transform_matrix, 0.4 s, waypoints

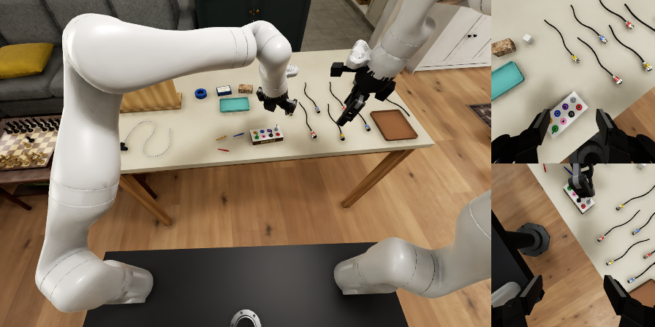R 451 -300 277, 10 13 -99, 87 -49 2, 85. L 592 -138 168, 37 -22 -90, -52 -86 0, 67. Camera 14 -2 693, 54 -2 -84, -3 -100 0
right matrix: 0.485 0.869 0.098 0.451 0.860 -0.494 0.129 -0.300 0.160 0.022 -0.987 0.277; gripper: 0.085
left matrix: 0.771 -0.518 0.370 0.592 -0.467 -0.855 -0.224 -0.138 0.432 0.000 -0.902 0.168; gripper: 0.067

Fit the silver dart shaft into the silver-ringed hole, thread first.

left matrix: 0.771 -0.519 0.369 0.591 -0.471 -0.855 -0.218 -0.137 0.428 -0.006 -0.904 0.172; gripper: 0.085
